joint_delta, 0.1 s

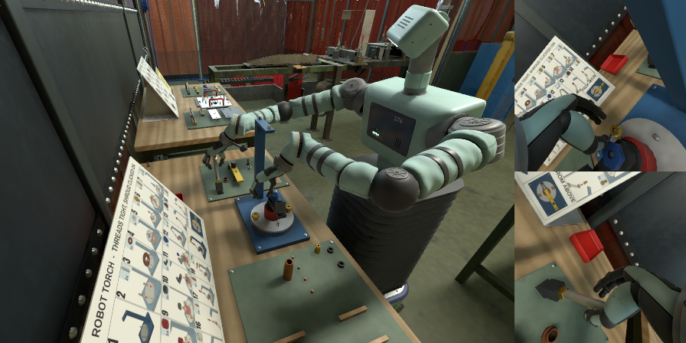R joints 63 47 -43 78 61 -85 56, 667 -277 106, 1 -23 -97, 100 4 0, 30, tips 13 18 104, 20 60 105, 5 61 105. L joints 87 32 -74 96 74 -95 110, 552 -7 130, 0 0 -100, -100 8 0, 23, tips 5 -28 102, 20 -64 105, 6 -64 105. Torso joints 212. Base. Camera 781 568 624, -28 -79 -55, -95 32 1

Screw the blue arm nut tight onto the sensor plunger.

R500500500502500498502500t500500500i500499500m500500500 L502500489536516451582511t515512502i500500500m500500500 B500500500
